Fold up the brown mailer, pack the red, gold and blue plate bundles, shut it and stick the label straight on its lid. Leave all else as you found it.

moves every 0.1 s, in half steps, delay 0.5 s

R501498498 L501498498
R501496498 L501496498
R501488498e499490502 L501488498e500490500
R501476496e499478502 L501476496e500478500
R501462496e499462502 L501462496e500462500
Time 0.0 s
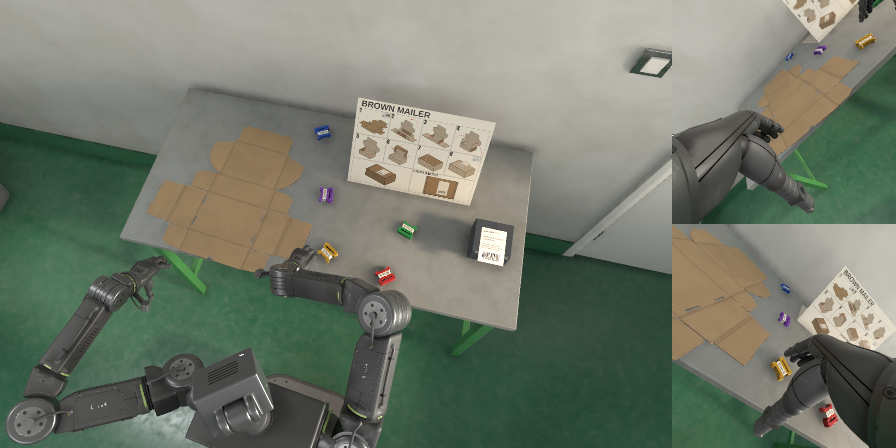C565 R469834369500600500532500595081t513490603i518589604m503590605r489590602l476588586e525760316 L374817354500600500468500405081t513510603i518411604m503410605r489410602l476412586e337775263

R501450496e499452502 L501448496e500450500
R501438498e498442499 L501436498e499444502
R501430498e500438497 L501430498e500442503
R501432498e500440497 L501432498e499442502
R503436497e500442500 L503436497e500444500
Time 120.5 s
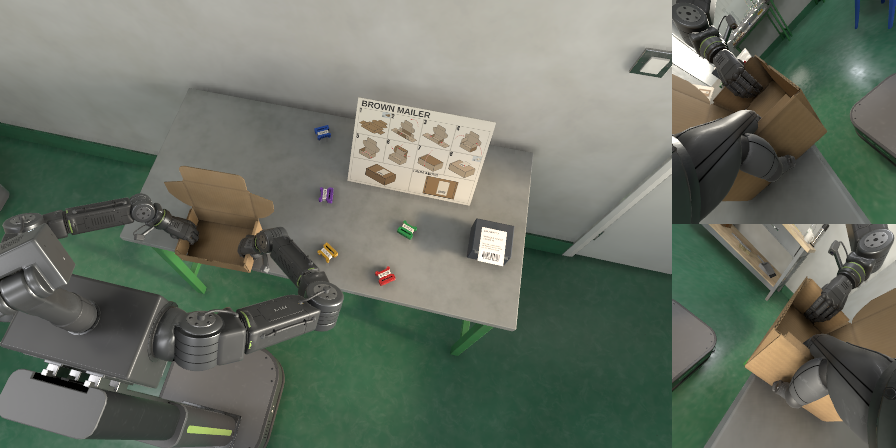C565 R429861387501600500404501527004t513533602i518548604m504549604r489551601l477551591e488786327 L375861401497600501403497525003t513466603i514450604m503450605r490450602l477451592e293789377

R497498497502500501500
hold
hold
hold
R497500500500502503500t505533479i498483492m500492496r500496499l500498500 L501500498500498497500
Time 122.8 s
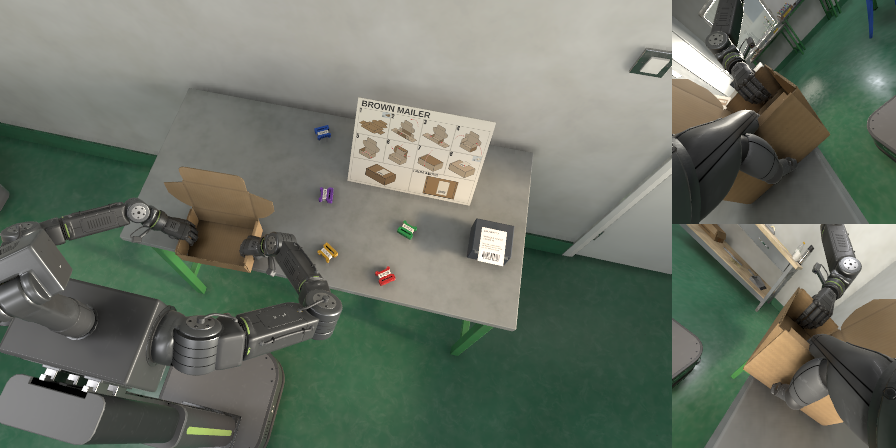C565 R428861387488599505404488526004t513530603i516545603m504547603r490548601l476550592e487789324 L376861401512599499404512524004t513470603i518454604m504454604r490453601l477453592e292792374

hold
R498524499493504499500 L497524497497500497500t502479491i499508497m500504498r501502499l500501500
R498522499492504491500 L497518497497500500500t500495498i500502499m500501499r500501500l500500499
R498518499491502485500 L497510497497500503500t500501500i500499500m500499500r500499500l500499500
R497512500492502481500 L500504497498500506500t500502500i500499500m500499500r500498500l500498500
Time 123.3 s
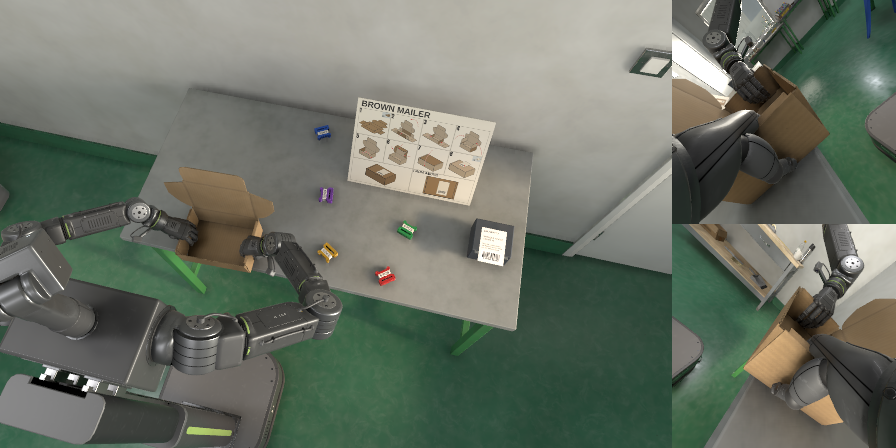C565 R428861387489599505404488526004t513530603i516546603m504547603r490549601l476550592e488789324 L375861401511599499404511524004t513470603i518454604m504454604r489454601l477453592e292792374

R494508501491502477500r500498499 L500492497499500507500t500502500i500498500m500498500r500497500l500497500
R494504501491502477500 L500478497501500508500t500502500i500498500m500497500r500497500l500497500
R496504499493502484500 L498452499t500507500i500492500m500492500r500491500l500492500
L497428500500500500500t500512501i500486501m500486501r500487500l500487501
L493408499496498492500t500516501i500481501m500483501r500483501l500482500
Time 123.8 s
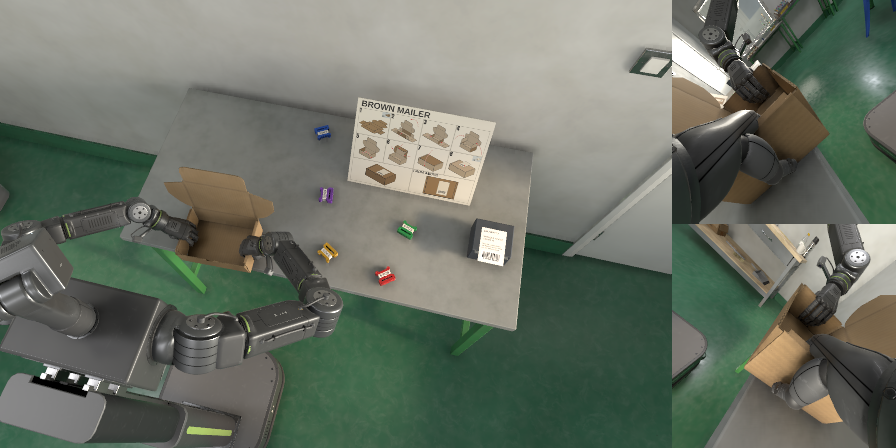C565 R428861387496600503404495527004t513531602i516547603m504549604r490550601l476551592e488788326 L375861401509600499403509524007t513472603i519452604m504452604r489453602l476453591e292791375

R500504497 L484402500490496484500t500514501i499485501m500485501r500487501l500486500
L470422501481490485500r500490500l501491500
L458450507473482488500l501496500
L448478509467476493500l501496500
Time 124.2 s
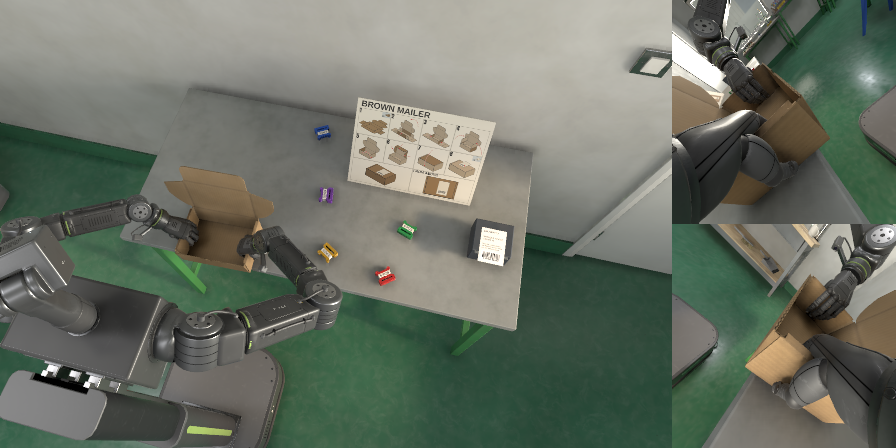C565 R428861387507600499404507527004t513531602i516547603m504549603r490550601l477550592e488786328 L375857401504600499403504524016t513476604i519447604m503447604r489447602l476447592e290788376

L443498513461474497500
L445506514460472498500
L449510518460472498500e489498491
L455512520460472498500e494500495
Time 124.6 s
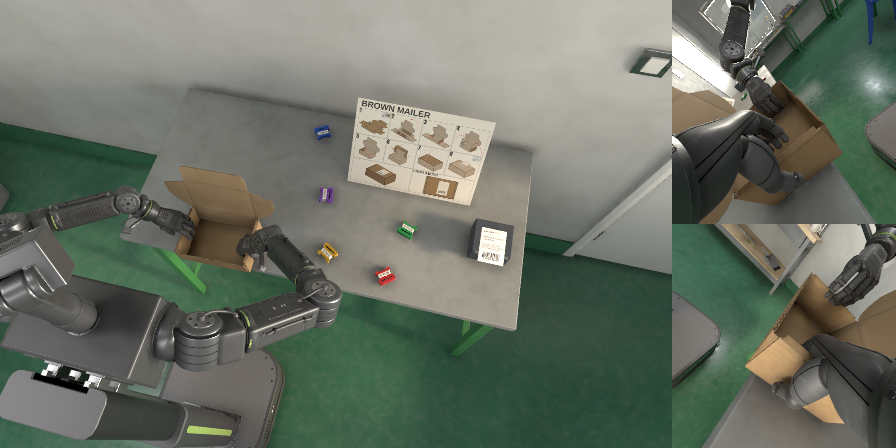C565 R428861387507600499404508527004t512532602i516547603m504549603r490550601l477550592e488786329 L373844401510599496403511522047t513490605i518430605m503431605r489432602l476431592e285784375

L461514522461472497500e500504497
L467516525461470497500
L474516528460470495500
Rr500498500l499499500 L482518532461470494500
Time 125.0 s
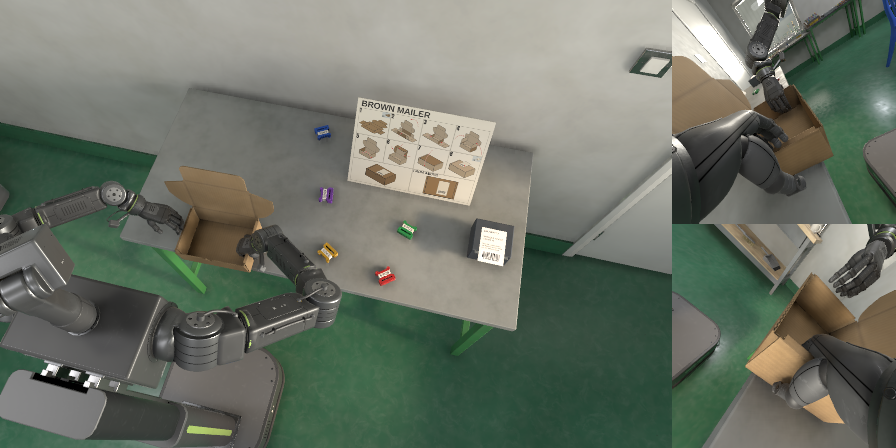C565 R428861387507600499404508527004t512531602i516547603m504549603r490550601l477550592e488786329 L364842402516596476402517503050t513492605i518429605m503430605r489429602l477427592e280782372

L492518535461470494500
L504520539464470494500
L516522547464468494500
L529524553465468492500
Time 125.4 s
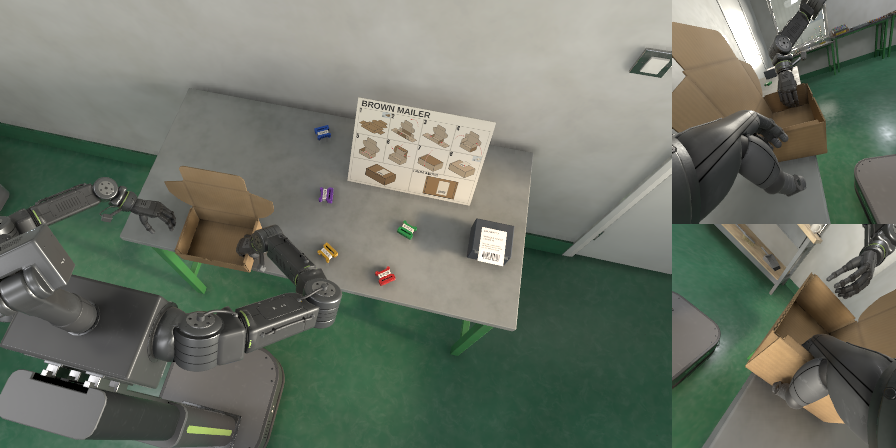C565 R428861387508600499404508527004t512531602i516547603m504549603r490550601l477550592e488786329 L358844406523588459403518484050t513492605i518429605m503430605r489429602l477427592e280783371

L544526557466468491500
L561528561469468490500
L577528558472468490500
L586528537479476493500
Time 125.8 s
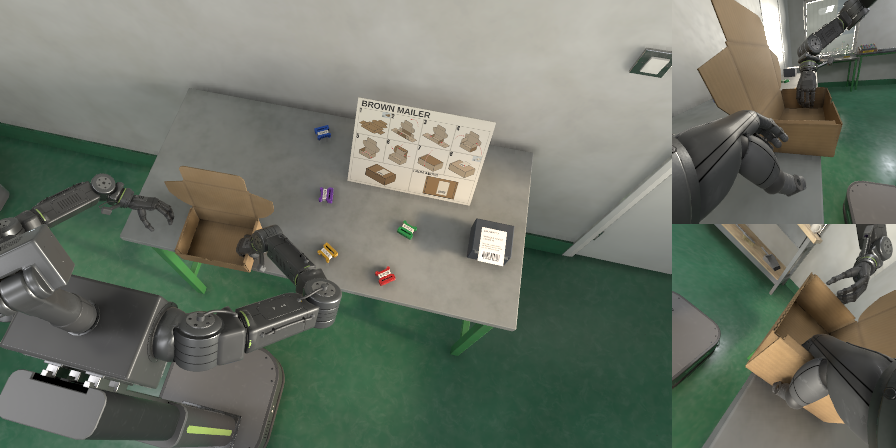C565 R428861387508600499404508527004t512532602i516547603m504549603r490550601l476550592e488786328 L357846411534577445408516465050t513492605i518429605m503430605r489429602l477427592e286788373

L585524516488486495500
L564516501
hold
Rr500497499l501498500
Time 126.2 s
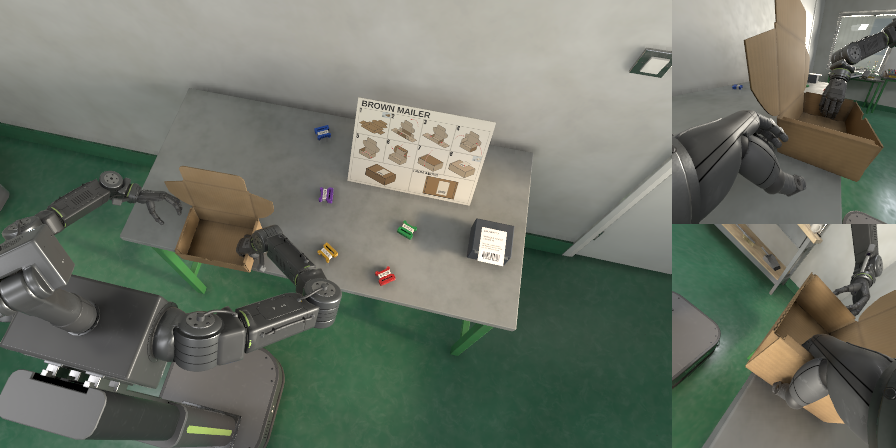C565 R428861387508600499404508527004t512531602i516547603m504549603r490550601l476550592e488786328 L363850419546565439415512449050t513492605i518429605m503430605r489429602l477427592e295792376

hold
hold
L500500497
hold
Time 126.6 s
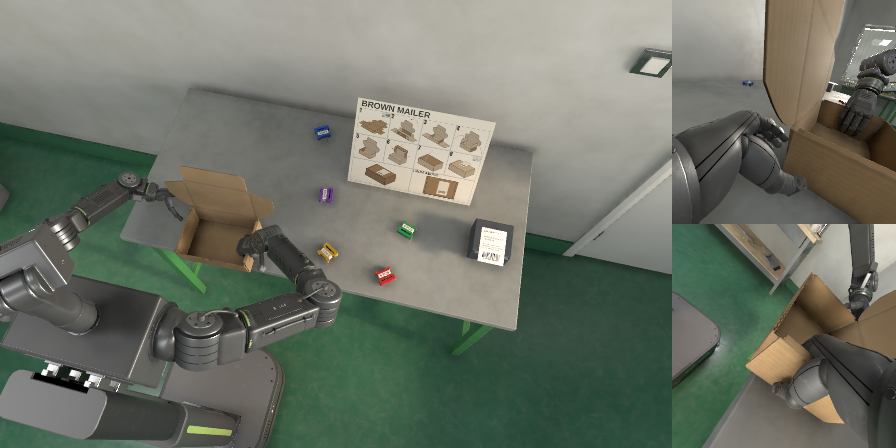C565 R428861387507600499404508527004t512532602i516547603m504549603r490550602l476550592e488786329 L377854424555557439421510439050t513492605i518429605m503430605r489429602l477427592e310796379

hold
R498510499498500496500t504523489i501490496m500496499l500499500
R498514499498500493500t503521491i501491497m500497499
R498520499498500490500t503519492i501492497m500498499r501498500 L498500496
R497524497498500490500t502518493i500494498
R497526497496500489500t502517494m500499500l499500500
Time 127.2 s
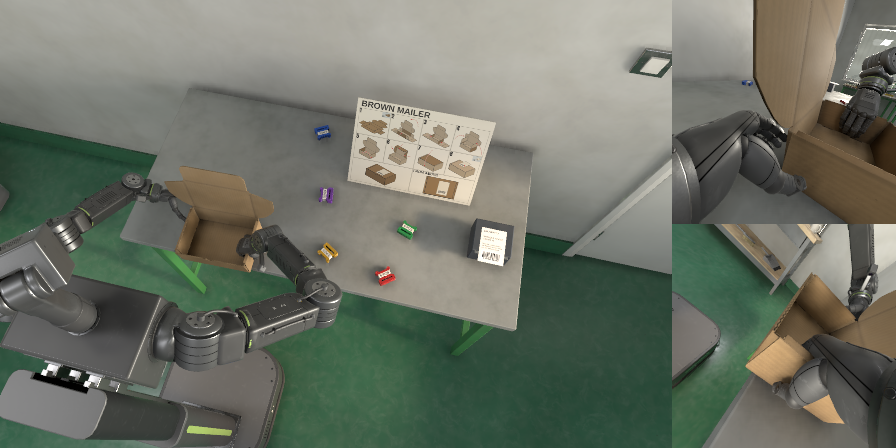C565 R428861387507600499404508527004t512532602i516547603m504549603r489550601l476550592e488786328 L378854424555557439421510439050t513492605i518429605m503430605r489429602l477427592e310796379

R500526497496502489500t502516494i499495498l500500499 L500498497500502500500
R500526497t502516494 L499500494
R500526497t502515494 L496500492
Ri500496499l501499500 L496500489e484496497
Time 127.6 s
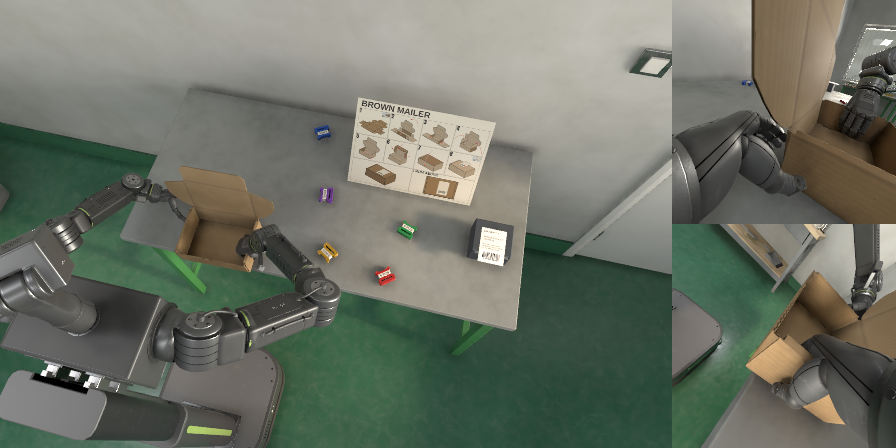C565 R428862387511599498404511527005t513531603i518547603m504549603r490550602l476549592e487786329 L378854423555557439421510439050t513492605i518429605m503430605r489429602l477427592e310796378

Rl501500500 L496500489
R500526497498500493500 L497500487
Rt502514495 L499500486i501504500
hold
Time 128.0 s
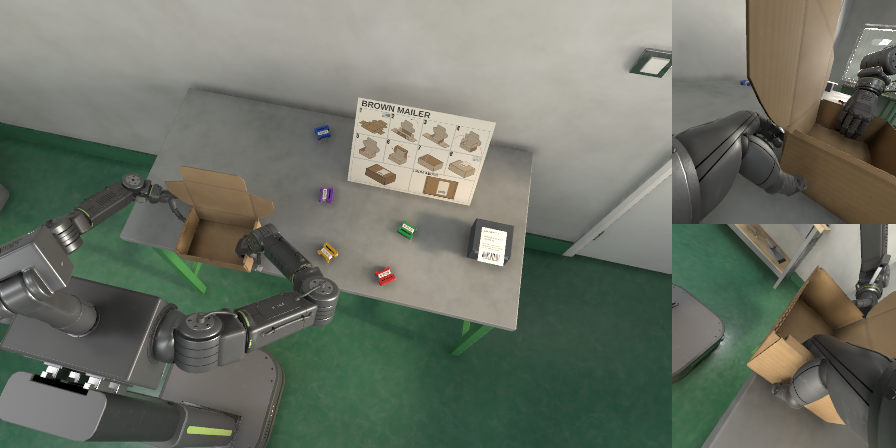C565 R428862387514599498405514527005t512531603i517547603m504549603r490550602l476550591e486787331 L378854422554558439421510440050t513492605i518429605m503430605r489429602l477427592e309797378

Li502505500
Li502505500
Li502506500
hold
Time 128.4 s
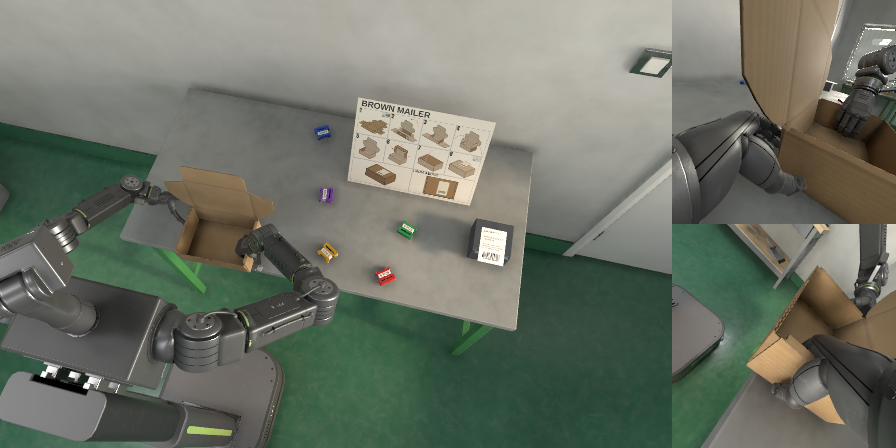C565 R428862387514599498405513527005t512531603i518547603m504549603r490550602l477550591e486787331 L377854421554558439421510439052t513492605i517426605m503430605r489429602l477427592e307796378

L501502496i502506501
hold
hold
L504500493494492498500
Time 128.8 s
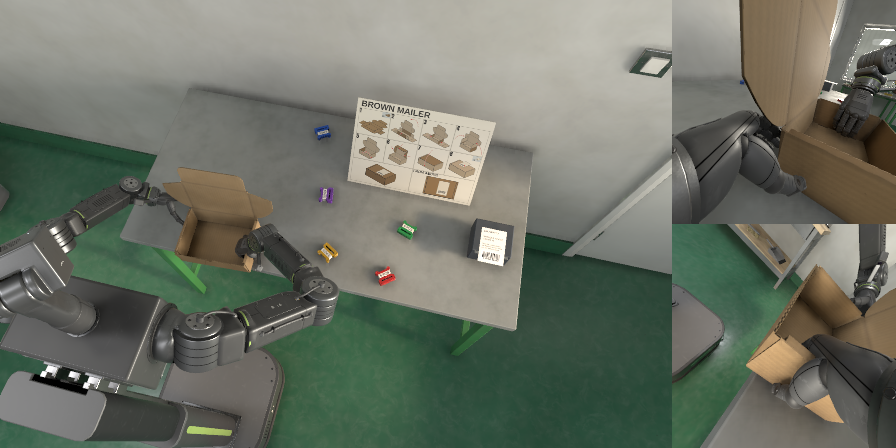C565 R428862387513599498405513527005t512530603i518547603m504549603r490550602l477550591e486787331 L377854420554558439421510439051t513492605i517428605m503430605r489429602l477427592e306796377

L503498490488482495500i502506500
L506496487485474493500
L506496487485472493500
L506496487484470492500
L506496487484472492500
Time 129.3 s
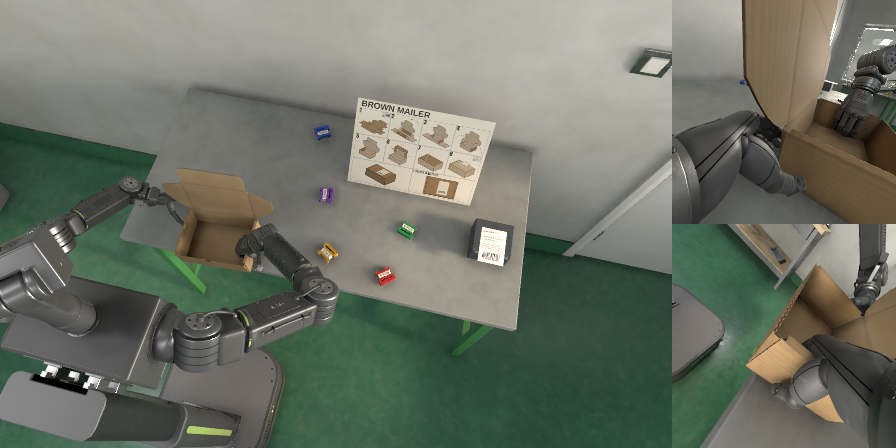C565 R428862387513599498404513526005t512530603i518547603m504549603r490550602l477550591e486787331 L377854420555557439421510439050t513492605i517429606m503430605r489429602l477427592e305796377

L505496491488478493500i502504500
hold
L504498495
Li501504500
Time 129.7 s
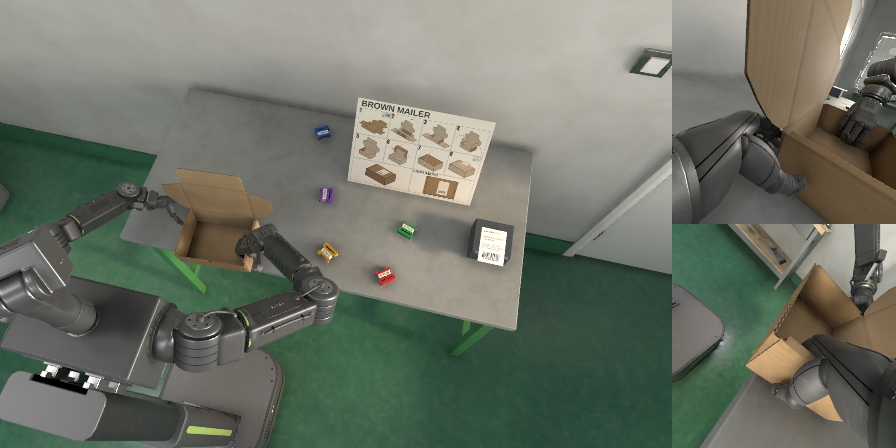C565 R428862387513599498404513526005t512530603i518547603m504549603r490550602l477550591e486787331 L377853419563552443429508430050t513492605i518430606m503430605r489429602l477427592e301798374

hold
Lt503499500i500504500
Rt502511497i500497500m500499500r500499500 Lt502498500i499502500m500503500r500503500l500502500
R503520497497504497500t501504499i500499500 L505498497t502496500i499500500m500504500r500504500l500504500
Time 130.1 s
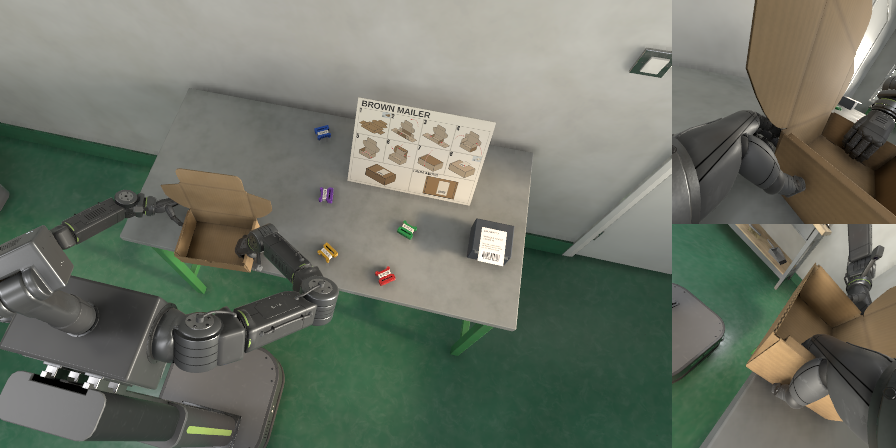C565 R428862387513599498404513526005t512530603i518547603m504549603r490550602l477550591e486787331 L378853418572546448440505420050t511492605i519430606m503430605r489429602l477427592e297800369

R503516497499504502500t500499500i500501500m500501500r500501500l500501500 L507496495t502493500i499504500m500502500r500506500l500506500
R504512495499502504500 L508496494500500500500t503479497i500512499m500504499
R504506495499502507500t500501500 L511496493t505467492i500519497m500507498
R504502495499502507500 L511496493t505464490i500520497m500508498
R504498495500502510500t501502500i500505502m499503502r499498500 L512494492t506466490i500522496m500510498r500502500l500502500
R503494497501502511500t502510497i500502501m500501501l500499500 L513494490t506477494i500518497m500508499r500506500l500507500
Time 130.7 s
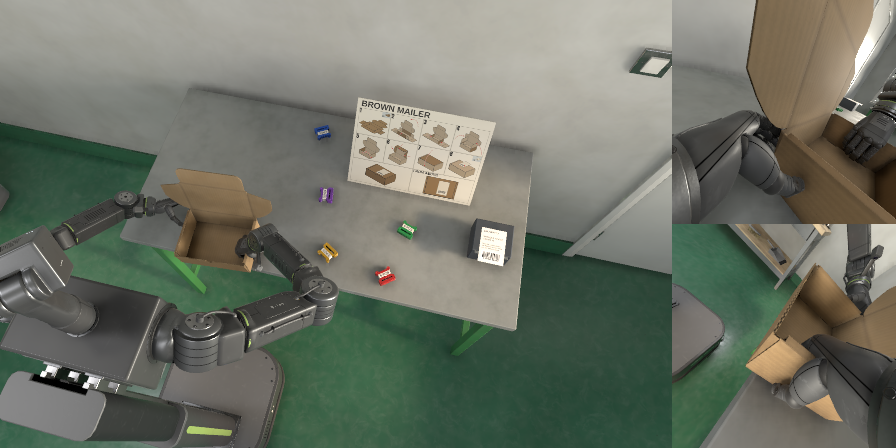C565 R428862387513599498404513526006t512530603i518547603m504549603r490550602l477550591e486787331 L378852418572546448440505420049t510492604i518429606m503432605r489431602l477429592e297800369

R498490499501502511500t501499501i500504503m500503502r500503500l500504500 L513494490t506488498i500514498m500506500r500507500l500508500
R497490500i500503502m500502501 L512496492501500498500t506496500i500509499m500502500r500506500
R494492501i500502501 L509498492t506500501i500506499m500500501
Rr500501500 Lt506501501i500503500m500498501
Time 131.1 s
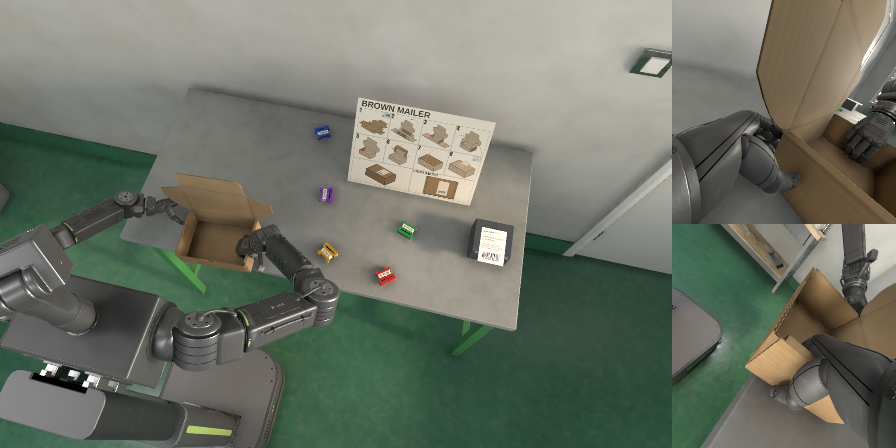C565 R428862387509600499404509526009t512527604i518548603m504550603r490551602l477551591e487787329 L378852418572546448440504420035t508482603i517432605m503436604r489435602l477433592e296799369

Rt500505499 Lt506499501i500504500m500500501
Lt506499501m500501500r500503500l500503500
Rt500506499 Lt507499501
R494498501498500499500t500507499 Lm500501500r500504500l500503500
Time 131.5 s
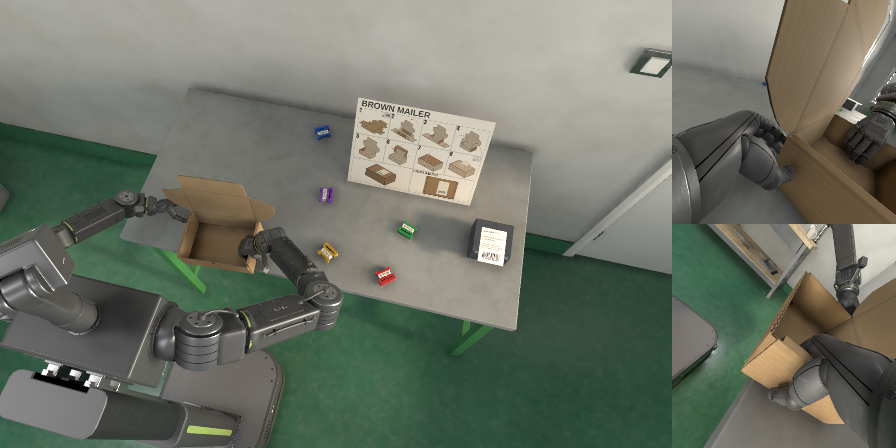C565 R429861387503600500404503527018t513522605i518553606m504553605r490553602l477554592e488786327 L379851418572546448439504421023t507476603i517439605m503441604r489442602l477441592e296799369

Lt507498501m500501500
Rt500508498 Lt507499501
Rt500506499i500497500m500497500r500497500l500498500
Rt500504499i500495500m500495500r500495500l500496500
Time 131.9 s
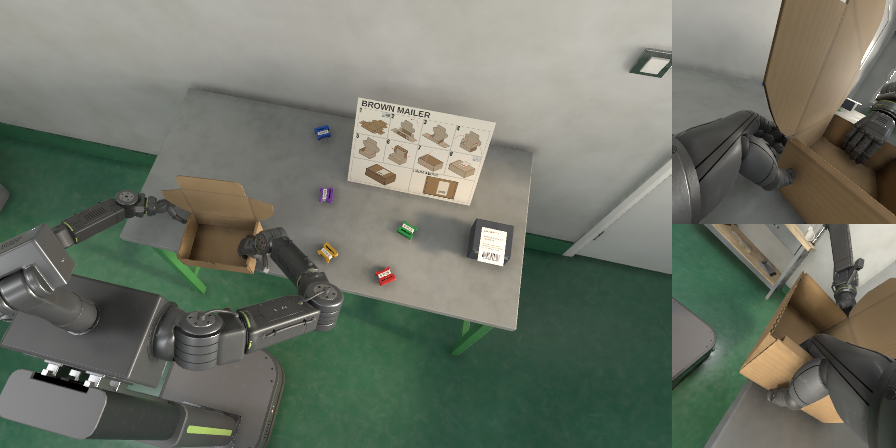C565 R429861387502600500404502527018t513522605i518553605m503553605r490554602l477555592e488786326 L379851418572546448439505421026t506479603i517441605m503441605r489444602l477443592e296799369

Rt499503499i500495500m500495500l500496500 Lt507497500m500501500r500501500l500502500
Rt500508498i500499499m500500499r500495500l500495500
Rt501516496i499496498m500500499l500496500
Rt502525491i499492496m500498498
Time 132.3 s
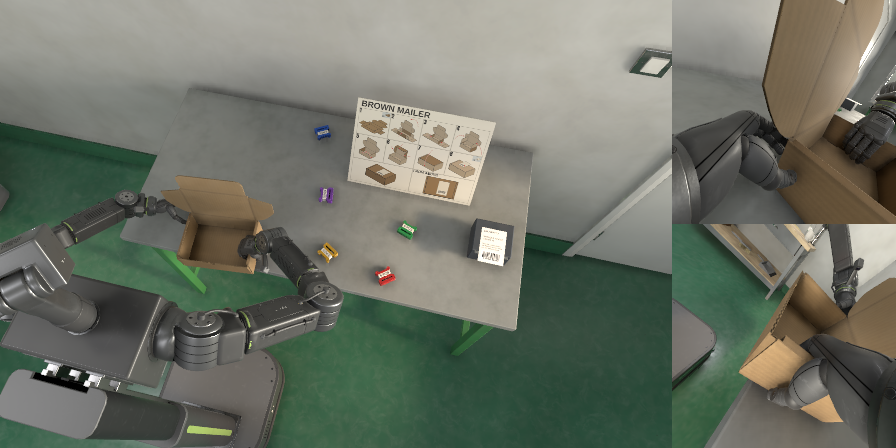C565 R428861387502600500404502527018t513522605i518553605m503553605r490553602l477555592e488786327 L379851418572546448439505421027t506481604i517442605m503442605r489447602l477445592e296799369

Rt502530488i499490496m500495498
Rr500496498
Rl500499500
R496498502499496502500
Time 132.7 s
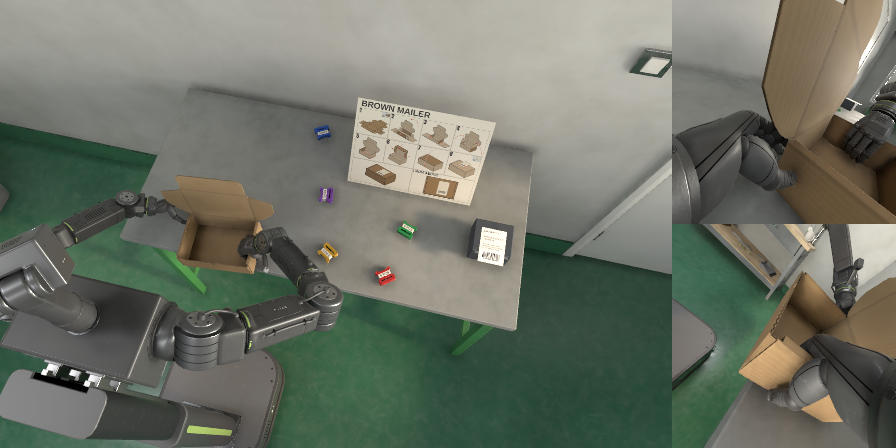C565 R428861387502600500404502527014t513522605i518548605m503549605r490548602l477550592e488786327 L379851418572546448439505421027t506482604i517442605m503443605r489448602l477446592e296799369

R499498502499492502500
R502498501500490503500r501497499l500499500
R503498500499488504500i500494497
R503498500497488503500t502526489l500499500
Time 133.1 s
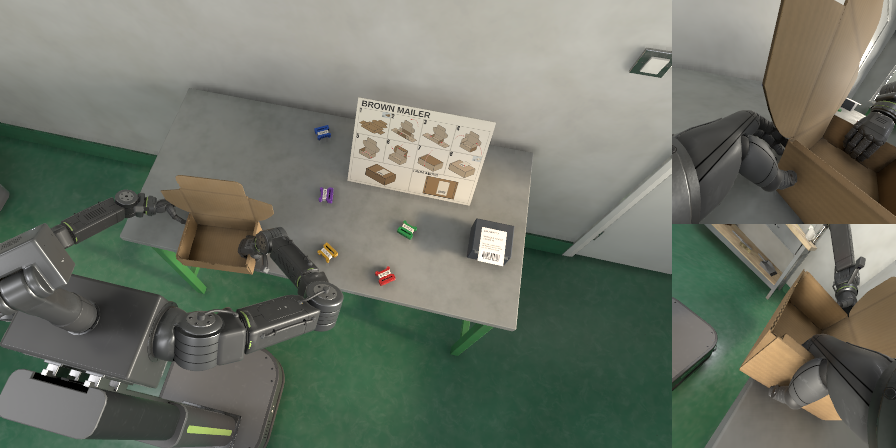C565 R429861386503600499404503527006t514526604i517543603m503546603r490547602l477548592e488786327 L379851418572546448439505421027t506482604i517442605m503443605r489448602l477447592e296799369

R503498500497488503500 L505500494500498500500
R501498498499490502500l500499500 Lt505505500i500492500m500491500r500485500l500485500
R500498500i500492497m500498499
Lt504501500i500496500m500495500r500490500l500490500
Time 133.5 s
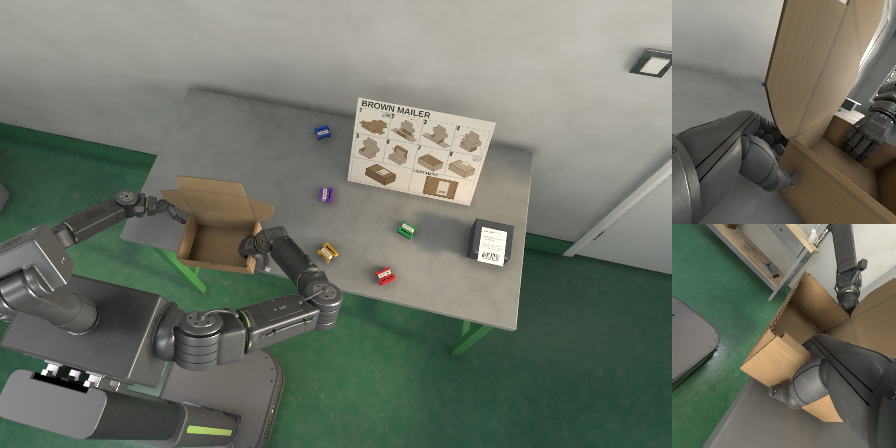C565 R429861386502600499403502524005t514527604i517543603m503546603r489546602l477548592e488787327 L379851418572546448439505421027t507482604i517442605m503443605r489448602l477447592e296799369

Rt501524490i500491496 Lt503500500m500499500l501498499
Lt503502501i500498500m500498500r500498500l501498499
Rl501500500 Lt503503501
Lt503503501l500498500
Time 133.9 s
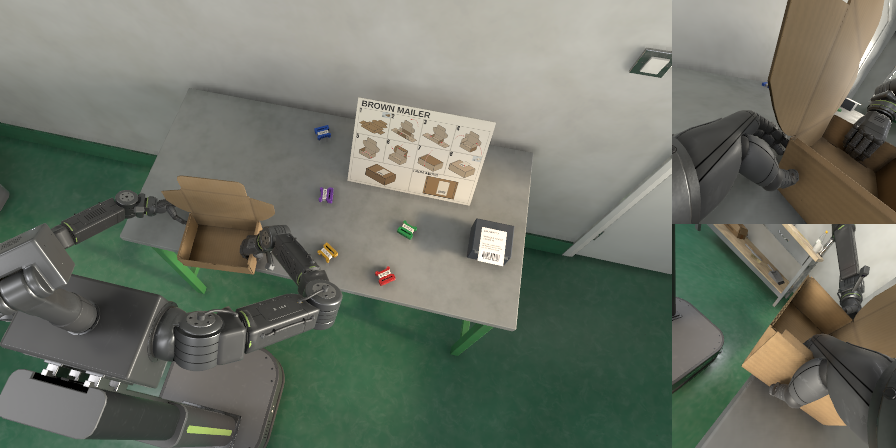C565 R430861386501600498402501518005t514528604i517544603m503546603r490546602l477547592e487787328 L379851418572546448439505421028t509482604i517441605m503442605r489446602l476444592e296799369

Lt503502500i500499500
R500498497 L500498497t503501500
hold
Lt503500500
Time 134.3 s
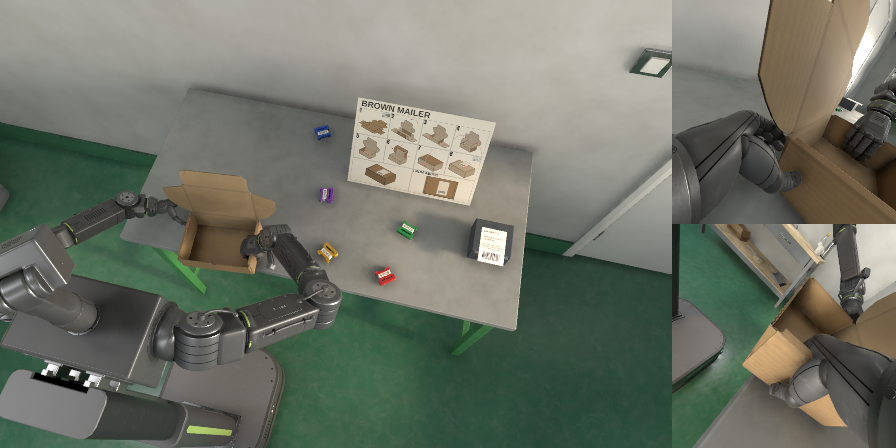C565 R430861386501600498401501516005t514528604i518545603m503546603r490546602l477547592e487787328 L380851418572546448440505420037t511486604i517436605m503436605r489435602l477434592e296799369

hold
Lt502499500
hold
R497496500503500500500i499490495l500498499
